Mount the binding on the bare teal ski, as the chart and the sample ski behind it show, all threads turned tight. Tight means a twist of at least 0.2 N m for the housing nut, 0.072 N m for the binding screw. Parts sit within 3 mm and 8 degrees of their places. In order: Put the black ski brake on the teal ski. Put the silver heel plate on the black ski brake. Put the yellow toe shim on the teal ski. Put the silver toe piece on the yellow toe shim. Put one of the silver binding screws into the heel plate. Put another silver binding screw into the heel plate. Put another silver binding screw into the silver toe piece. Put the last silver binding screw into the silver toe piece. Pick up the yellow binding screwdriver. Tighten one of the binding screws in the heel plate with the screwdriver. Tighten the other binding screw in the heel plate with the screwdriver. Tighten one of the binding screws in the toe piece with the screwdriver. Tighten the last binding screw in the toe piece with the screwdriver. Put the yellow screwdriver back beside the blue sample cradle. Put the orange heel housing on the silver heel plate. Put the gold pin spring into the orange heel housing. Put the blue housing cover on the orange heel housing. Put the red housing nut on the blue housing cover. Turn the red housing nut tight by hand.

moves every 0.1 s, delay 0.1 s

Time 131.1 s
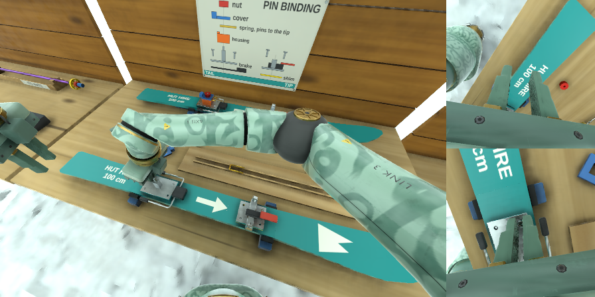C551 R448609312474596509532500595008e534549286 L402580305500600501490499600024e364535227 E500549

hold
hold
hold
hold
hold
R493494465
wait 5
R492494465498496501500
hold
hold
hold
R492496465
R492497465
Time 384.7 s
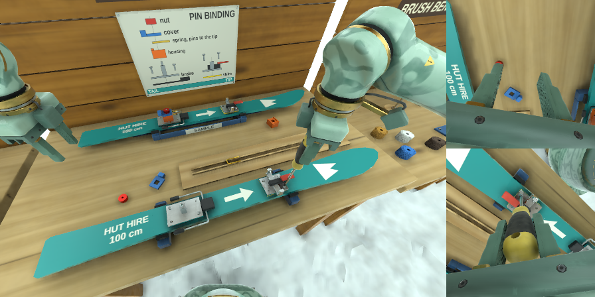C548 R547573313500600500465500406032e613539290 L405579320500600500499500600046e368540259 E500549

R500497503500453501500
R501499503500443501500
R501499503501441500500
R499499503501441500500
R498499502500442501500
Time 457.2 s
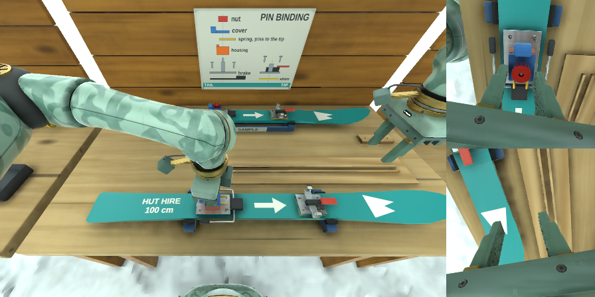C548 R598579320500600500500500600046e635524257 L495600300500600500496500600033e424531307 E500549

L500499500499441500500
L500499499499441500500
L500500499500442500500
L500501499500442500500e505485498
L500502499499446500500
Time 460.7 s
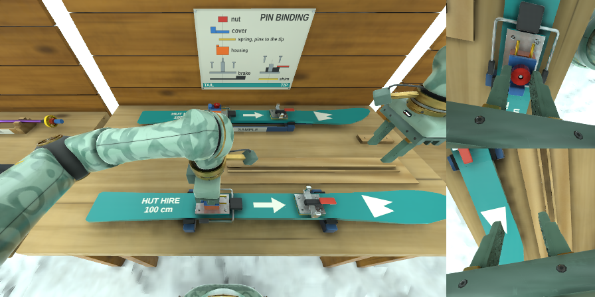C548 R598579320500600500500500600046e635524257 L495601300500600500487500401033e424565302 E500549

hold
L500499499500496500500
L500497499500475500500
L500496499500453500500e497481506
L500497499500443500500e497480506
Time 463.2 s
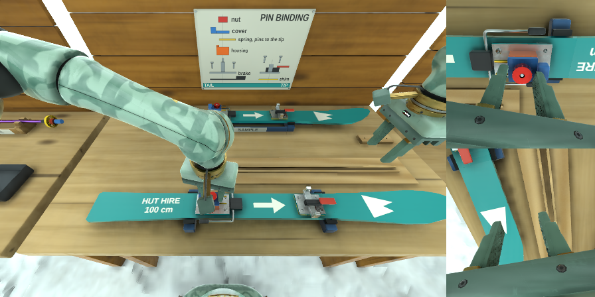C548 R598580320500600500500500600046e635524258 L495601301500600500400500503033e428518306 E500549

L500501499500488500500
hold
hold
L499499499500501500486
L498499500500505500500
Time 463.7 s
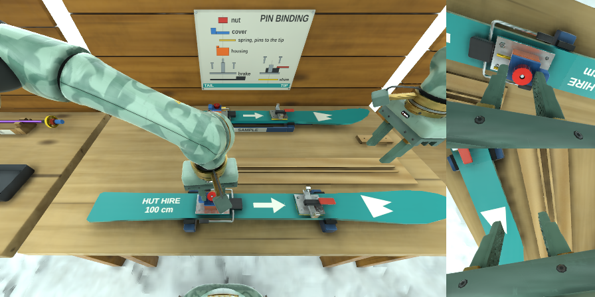C548 R598580320500600500500500600046e635524258 L495602300500600500400500494024e429517305 E500549

L499499501500525499500
L499499500500546500500
L499499500500556500495e492523504
L499499500500559499500
L499500500500558499500
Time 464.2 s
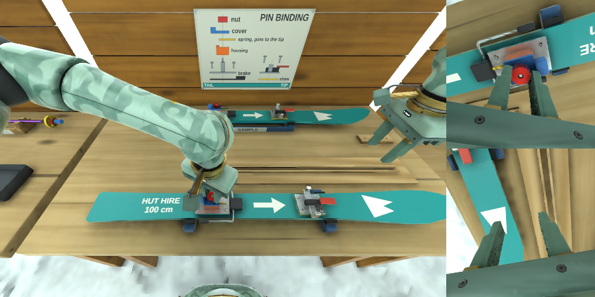C548 R598578320500600500500500600046e635524257 L495600300500600499434501576023e425525306 E500549

L499500500501558500500
L499500501501558500500
L499500501500558500500
L499500501500558500500
L499500501501558499500
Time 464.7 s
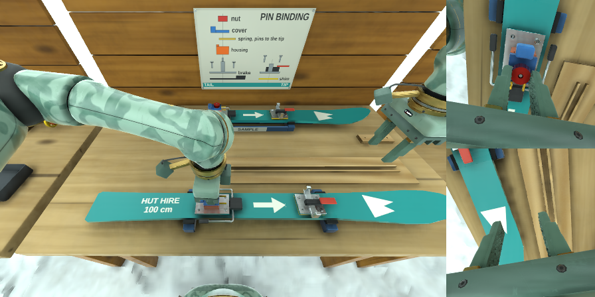C548 R598578320500600500500500600046e635524257 L495600300500600499528501596023e423534307 E500549

L499500501501559499500e496522499
L499500501501558500500
L499500502501558500500
L499500502501558500500e498521497
L499500502501559500500
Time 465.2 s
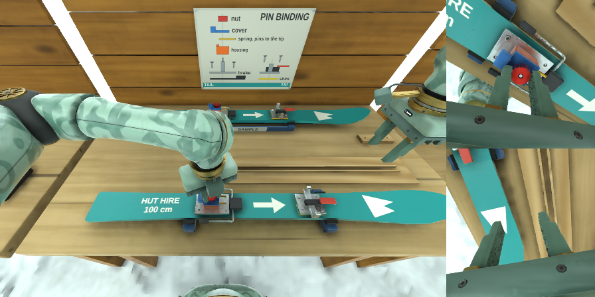C548 R598579320500600500500500600046e635524257 L495601300500600500600500506023e422546306 E500549

L499500502501559500500
L499500502500558500500
L499500502500558500500e500522496
L499500502501558499500
L499501501501558499500
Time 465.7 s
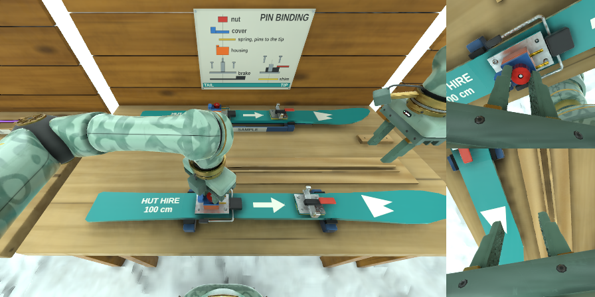C548 R598579320500600500500500600046e635524257 L494601300500600500549500413023e422556304 E500549

L499501501501559500500e503521495
L499501501500554500510
L499500502500533500500
L500501500500512500500
hold
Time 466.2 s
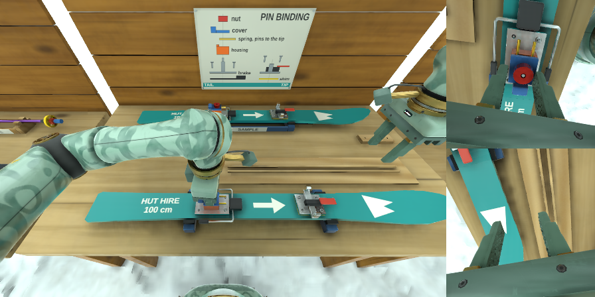C548 R598579320500600500500500600046e635524257 L494601300500600500488500401033e423563302 E500549

L501499499500495500500
L500497499500474500500
L500496500500453500500e497483505
L500497500500444500500e497482504
L500499499500442500500
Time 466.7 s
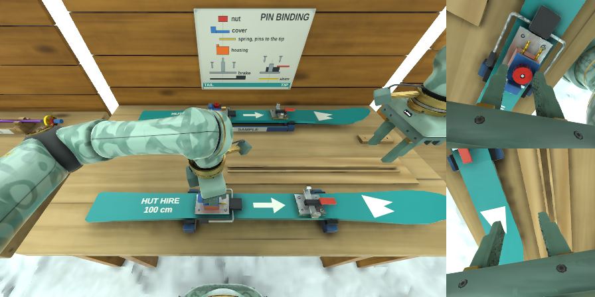C548 R598579320500600500500500600046e635524257 L495600300500600500555500417033e423557304 E500549

L500499499500442500500
L500499500500442500500
L499499500500441500500e498482503
L499500499500441500500
L500500499500442500500
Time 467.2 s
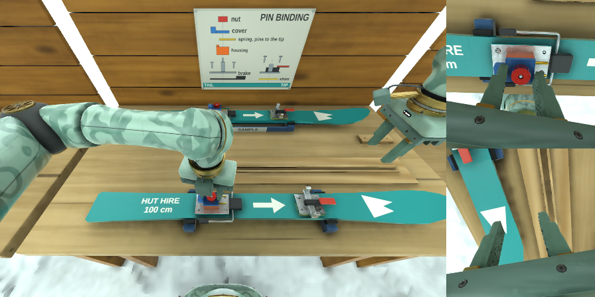C548 R598579320500600500500500600046e635524257 L494600300500600500599500514033e422546306 E500549

L501499499500442500500
L500499499500442500500
L500499499500441500500e501483501
L500499500499442500500
L500499500499442500500
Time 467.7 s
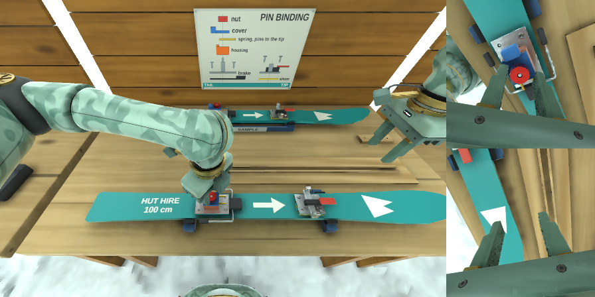C548 R598579320500600500500500600046e635524257 L494600300500600500531500595033e422535307 E500549

L500499499500441500500
L500499499500441500500
L500499499500441500500
L500500500500442500500e505482498
L500500500499442500500
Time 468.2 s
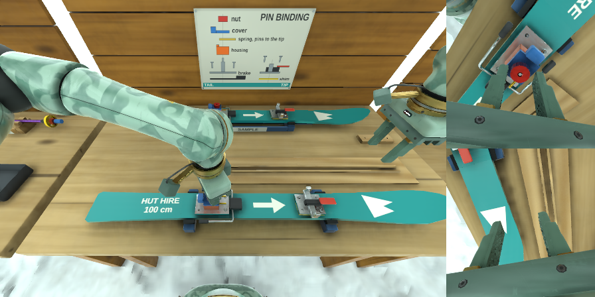C548 R598579320500600500500500600046e635524257 L494601301500600500428500569033e425524306 E500549

L500499499499442500500
L500501498500442500500
L500502499500446500500
L500501500499467500500
L500500500500488500500
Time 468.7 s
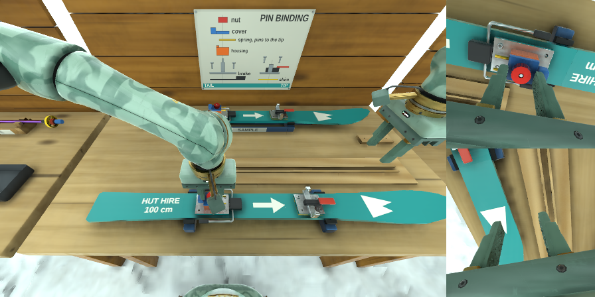C548 R598579320500600500500500600046e635524257 L494601301500600500400500492033e428515305 E500549

hold
hold
L500499499500501500486
L499499499500505500500
L499499500500525500500e495511502
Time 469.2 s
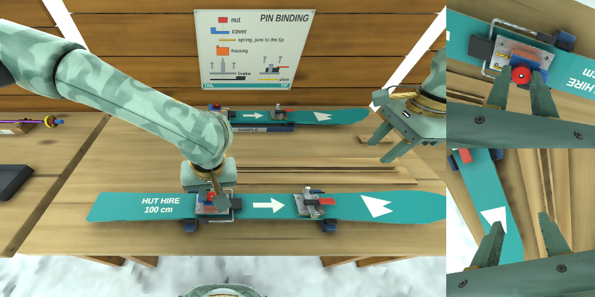C548 R598579320500600500500500600046e635524257 L494601301500600500400500498024e429515305 E500549

L499499500500546500500
L499499500500556499500
L499499500500558499495
L499499500501559500500e492523503
L499500501501559500500
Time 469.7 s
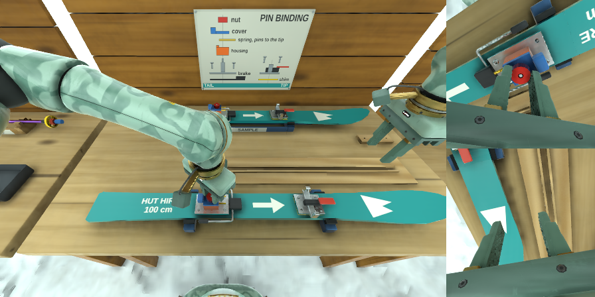C548 R598579320500600500500500600046e635524257 L494601300500600500441500581023e424526306 E500549

L500500501500558500500
L500500501500558500500
L499500501501558499500
L499500501501558499500
L499500502501558500500
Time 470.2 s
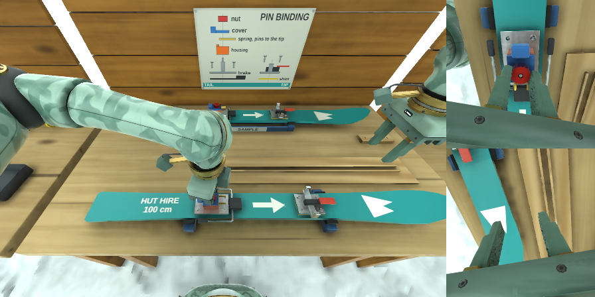C548 R598579320500600500500500600046e635524257 L494600300500600500547500588023e422536307 E500549

L499500502501558500500e498521499
L499500502501559500500
L499500502501559500500
L499500502501558500500
L500500502501558500500e500522497
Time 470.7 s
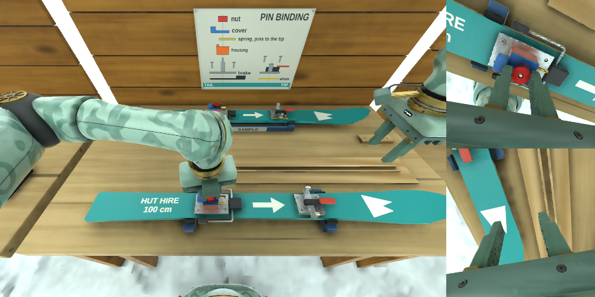C548 R598579320500600500500500600046e635524257 L494600300500600500600500497023e421546306 E500549

L500500502501558500500
L500500502500558499500
L500500502500559499500
L500501502501558500500e502522495
L500501502501558500500
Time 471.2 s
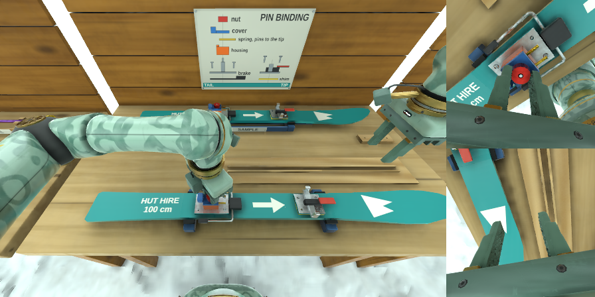C548 R598579320500600500500500600046e635524257 L494601300500600499541500409023e422557304 E500549

L500501502501554499510
L500501502500534499500
L500500501500512500500
hold
L500499498500495500500
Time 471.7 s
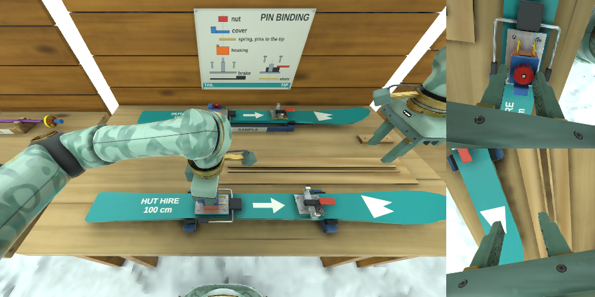C548 R598579320500600500500500600046e635524257 L494601301500600500490500400033e423562303 E500549

L500498499500475500500e499493502
L500497500500453500500
L500497500500443500500
L500498499500441500500
L500499499500441500500e498481504
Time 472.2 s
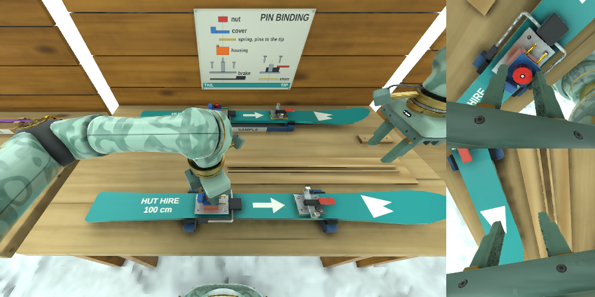C548 R598579320500600500500500600046e635524257 L494600300500600500566500425033e422553305 E500549

L500499499500441500500
L500499500500442500500
L500499500500442500500
L500500499500442500500e501483502
L500500499500441500500
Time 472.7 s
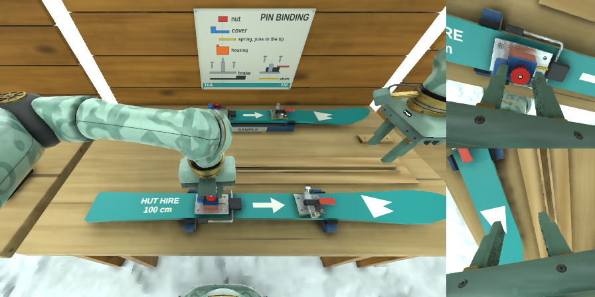C548 R598579320500600500500500600046e635524257 L494600300500600500593500537033e421542306 E500549

L500499499500441500500
L500499499499442500500
L500499499499442500500e503483500
L500499500500442500500
L500499500500442500500
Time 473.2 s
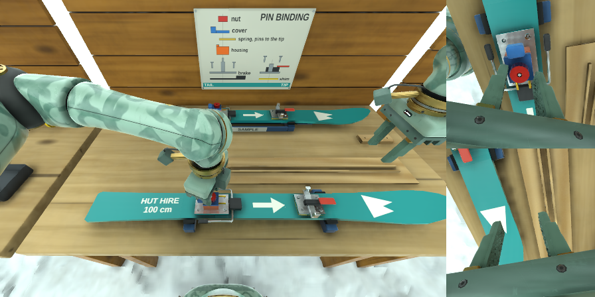C548 R598579320500600500500500600046e635524257 L494600300500600500518500598033e423532307 E500549

L500499499499442500500
L500500499499441500500
L500500499500441500500
L500499500500441501500e506482498
L500499499499442500500
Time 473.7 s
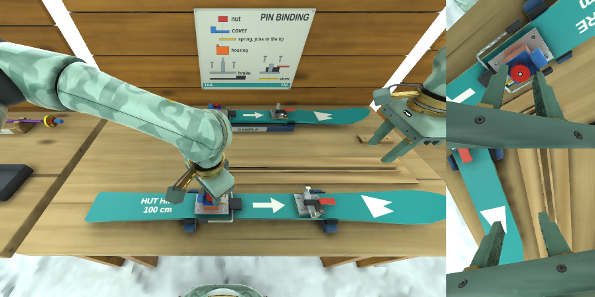C548 R598579320500600500500500600046e635524257 L494600301500600500419500559033e426521306 E500549

L500501499499442500500
L500502499500446500500
L500501500500466500500
L500500500500489500500
hold
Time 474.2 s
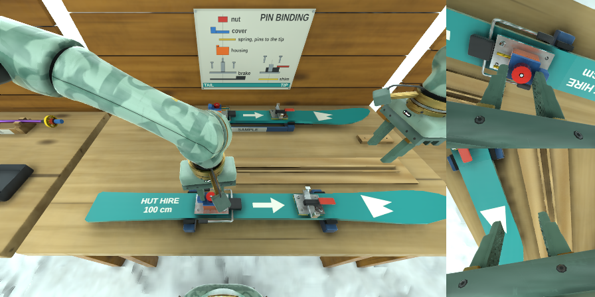C548 R598579320500600500500500600046e635524257 L494601301500600500401500488033e429514304 E500549

hold
L500499499500500500486
L499499499500504500500
L499500499500525500500
L499500499500547500500
L499500500500557500500
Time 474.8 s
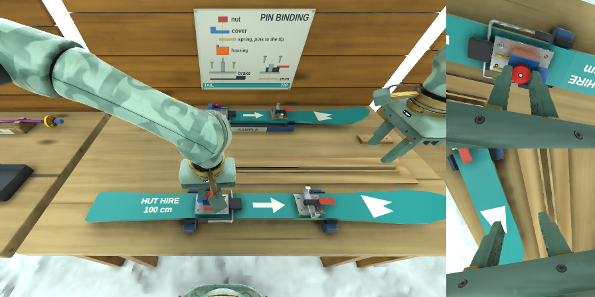C548 R598579320500600500500500600046e635524257 L494601300500600500401500514024e427517305 E500549

L499500500500559499500
L499500500500559499500e490524503
L499500500501558500500
L499500500501558500500
L499500501500558500500
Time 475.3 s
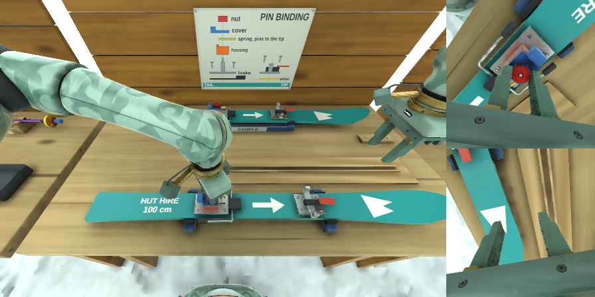C548 R598579320500600500500500600046e635524257 L494600300500600500469500595023e423528306 E500549

L499500501500558500500
L499500501501559500500
L499500501501559499500e496522499
L499500502501558499500
L499500502501558500500
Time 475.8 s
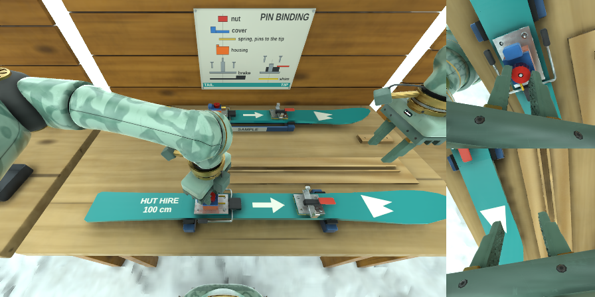C548 R598579320500600500500500600046e635524257 L494601300500600499579500561023e421539307 E500549

L499500502501559500500e499520499
L499500502501558500500
L499501502501558500500
L499501502501559499500
L499501502501558499500e500524495
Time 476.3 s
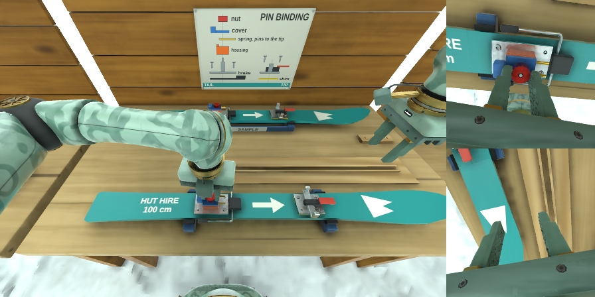C548 R598579320500600500500500600046e635524257 L494600300500600500594500465023e421549306 E500549

L499501502501558500500
L499501502501559500500
L500501502501559500500
L500501502500554500510e503521495
L500501502500533500500
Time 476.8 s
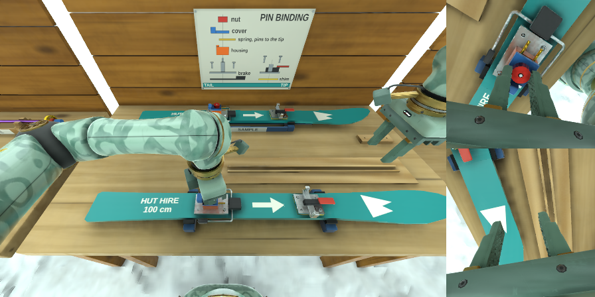C548 R598579320500600500500500600046e635524257 L494601300500600500501500400034e422560303 E500549

L500500500500512499500
L500499499
L500499499501496500500
L500498499500478500500
L500497500500460500500
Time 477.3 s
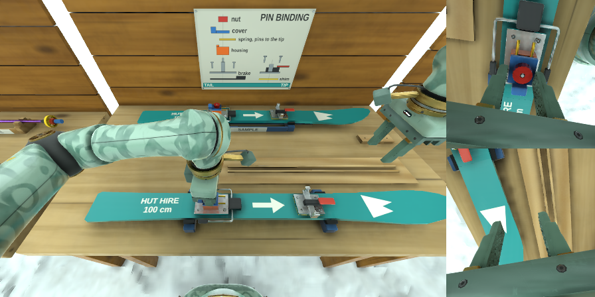C548 R598579320500600500500500600046e635524257 L494601300500600500497500400033e422560303 E500549

L500497500500453500500
L500498499500452500500e499484504
L500499499500451500500
L500499500500450500500
L500499500500451500500
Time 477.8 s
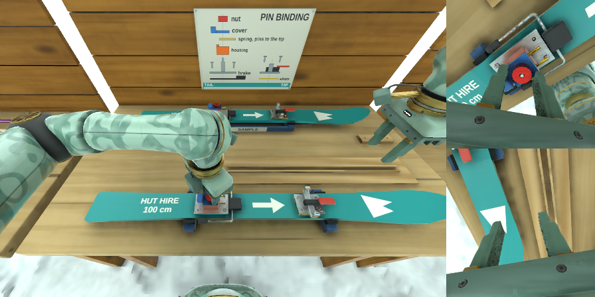C548 R598579320500600500500500600046e635524257 L494600300500600500583500444033e421550305 E500549

L500500499500451500500
L500501499500452500500e500488501
L500502499499455500500
L500501499499472500500
L500500500500491500500
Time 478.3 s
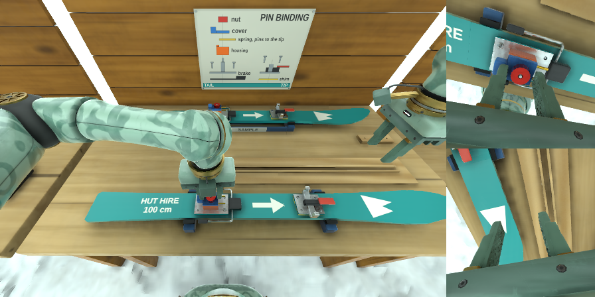C548 R598579320500600500500500600046e635524257 L494601300500600500598500521033e421543306 E500549

hold
L500500499500500500500
hold
hold
L500499499500500500486
L500499498500504500500
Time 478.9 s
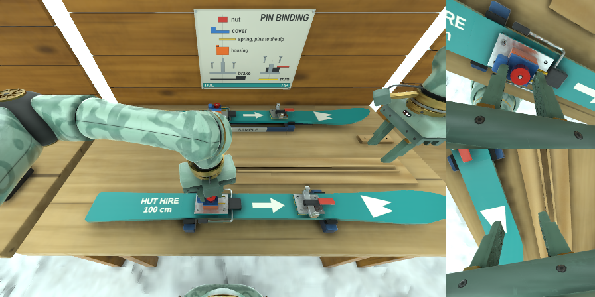C548 R598579320500600500500500600046e635524257 L494601300500600500598500521024e421543306 E500549

L500499499500525500500
L500499499500547500500
L500499499500556499495
L500499499500558499500e500522497
L500499499500558500500
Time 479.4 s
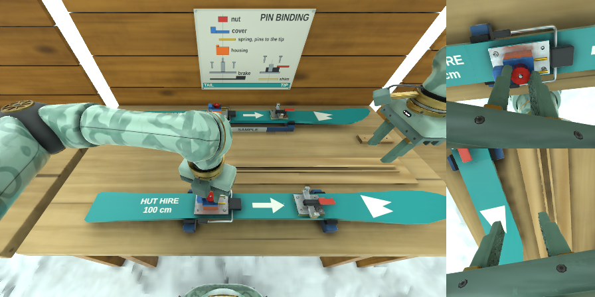C548 R598579320500600500500500600046e635524257 L494600300500600500576500435023e421550305 E500549

L500499500500558500500
L500499500500558499500
L500499500500554499510e501521494
L500499500500534499500
hold
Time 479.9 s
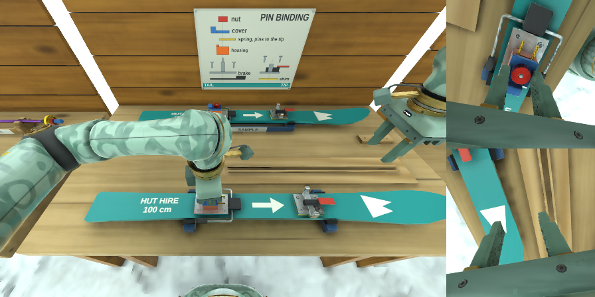C548 R598579320500600500500500600046e635524257 L494601300500600500501500400033e422560303 E500549

hold
L500500499500498500500
L499499499500486500500
L499497499500473500500
L500499500500468500500
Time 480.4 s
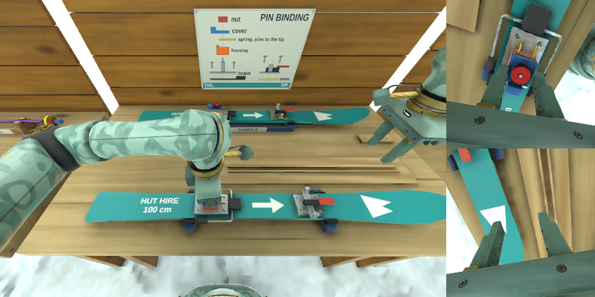C548 R598579320500600500500500600046e635524257 L494600300500600500528500404033e422557304 E500549

L500501500500469500500
L500501500500481500500
hold
hold
L500502499500500500500
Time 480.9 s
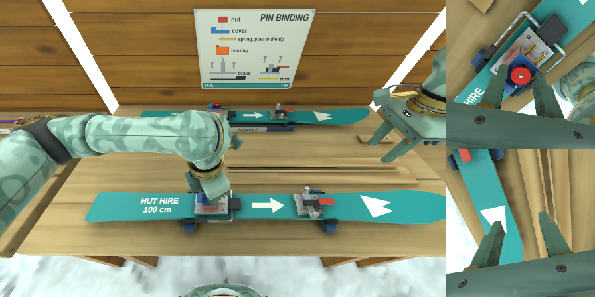C548 R598579320500600500500500600046e635524257 L494601300500600500549500413033e421555304 E500549

L499505499500500500486
L499504499
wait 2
L499502499500501500494
L499502499500508500500
L499502499500516501500e502510498
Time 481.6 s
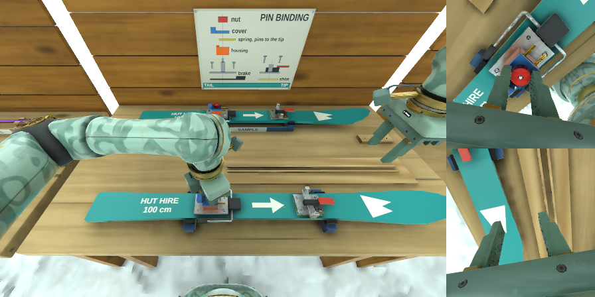C548 R598579320500600500500500600046e635524257 L494602300501600500548500412025e421556304 E500549

L500502500500520501500
L500502500500520500500
L500502500500515500500
L499501500500509500500
L499501500500507500500
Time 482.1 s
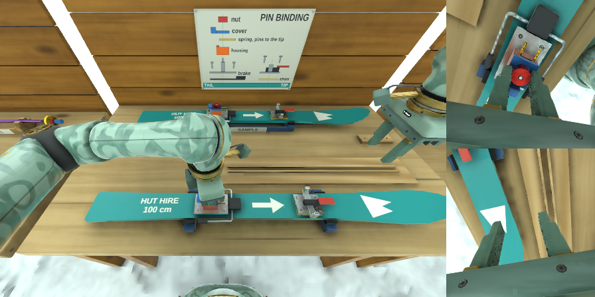C548 R598579320500600500500500600046e635524257 L494602300500600500518500402024e422559303 E500549

L499501500500507500500
L500501500500507500500
L500500500500499500500
hold
hold
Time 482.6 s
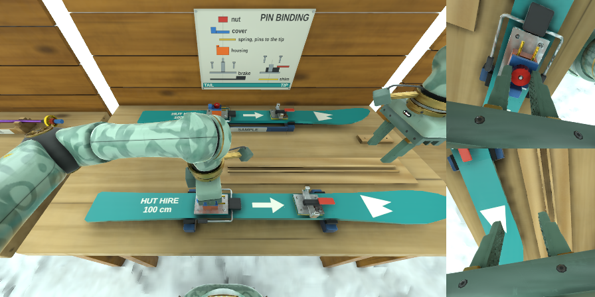C548 R598579320500600500500500600046e635524257 L494602300500600500514500401024e422560303 E500549

hold
hold
L500500500500505500500
L500500500500511500500
L500500501500514500500
L500500501500515500500
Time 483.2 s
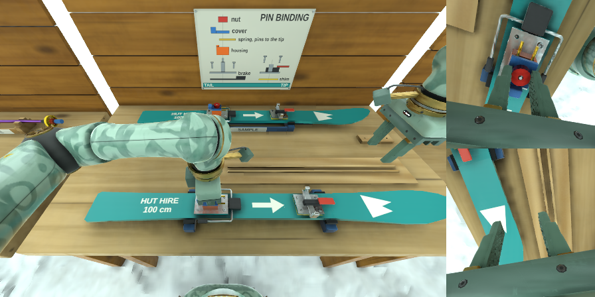C548 R598579320500600500500500600046e635524257 L494602300500600500505500400024e422560303 E500549

L500500501501515500500
L499500501501514500500
L499500501500510500500
L499500502500504500510
L500500502501501500508
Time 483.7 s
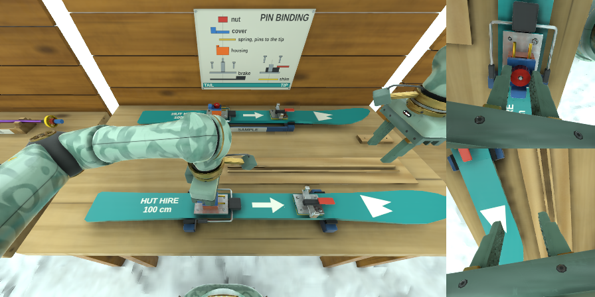C548 R598579320500600500500500600046e635524257 L494602300500600500484500401033e422562303 E500549

hold
L500499499500501500500
hold
hold
hold
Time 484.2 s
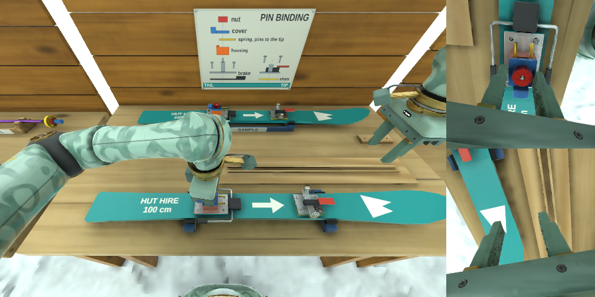C548 R598579320500600500500500600046e635524257 L494602300500600500483500401033e422562302 E500549

L499488500
L496478500500498500500
L480479504500487500500
L461485508500475500500e460483491
L448488510500468500500e449485483
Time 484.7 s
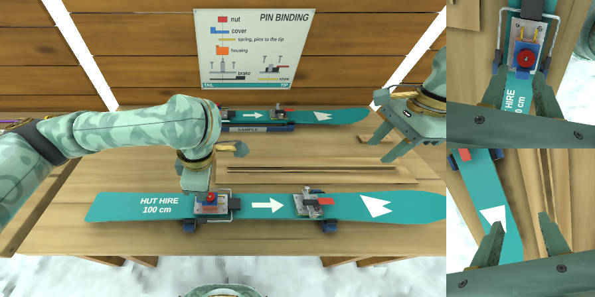C548 R598579320500600500500500600046e635524257 L482593303501600500509500400033e413553302 E500549

L442490511500465500500
L441489512500463501500
L441489511499463501500
L441490511500463501500
L441490512500463501500
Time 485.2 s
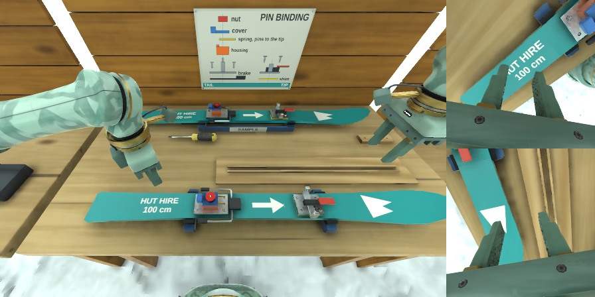C548 R598579320500600500500500600046e635524257 L453588309501600500566500425033e385544284 E500549

L441489511500463501500
L441489512500463501500
L441490512500463501500
L441490511500464501500
L443490511500465501500
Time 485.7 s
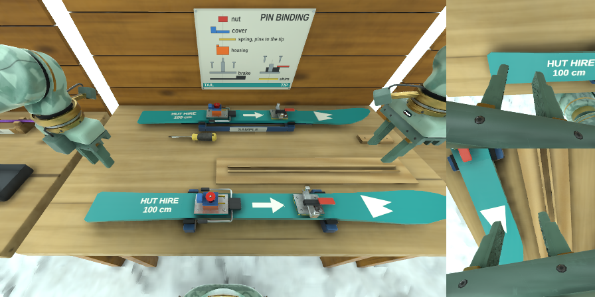C548 R598579320500600500500500600046e635524257 L421582316501600500599499486033e370538264 E500549

L449491510500468501500
L462493507500476501500
L475496505500485501500
L487498503500492501500
hold
